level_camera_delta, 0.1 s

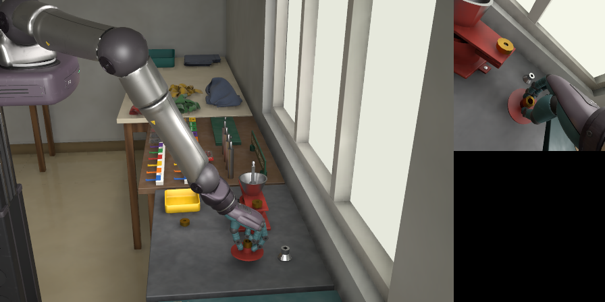R 56 698 1051, 0 100 1, 99 0 10, 18, tips 15 28 124, 24 61 126, 6 61 125, -10 43 56, -22 42 50. Base. Camera 751, 0 38 92, 100 0 0

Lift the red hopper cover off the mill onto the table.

R500517500500500500486t502514496i498490497m500495498r500499500l500500500 B500500500
